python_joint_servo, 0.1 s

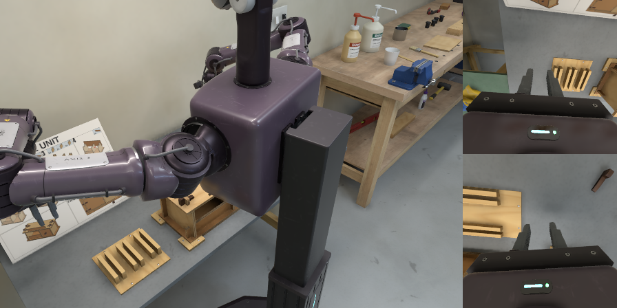R joints 105 68 -124 101 -64 -2 -58, 472 -377 119, 12 0 -99, -1 -100 0, 36. L joints 120 61 -126 103 -78 11 -62, 465 339 210, 0 0 -100, -19 -98 0, 26. Torso joints 829. Base. Camera -313 605 901, 46 -66 -60, -82 -57 -1
right.servo_j([1.833, 1.193, -2.158, 1.762, -1.111, -0.034, -1.010])
right.gripper.move(0.036)
left.servo_j([2.088, 1.064, -2.193, 1.801, -1.355, 0.199, -1.080])
left.gripper.move(0.026)
torso.move(0.829)
base.move(0.000, 0.000, 0.000)

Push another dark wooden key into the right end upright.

right.servo_j([1.787, 1.183, -2.151, 1.605, -1.069, -0.008, -0.993])
left.servo_j([2.089, 1.064, -2.192, 1.801, -1.356, 0.199, -1.080])
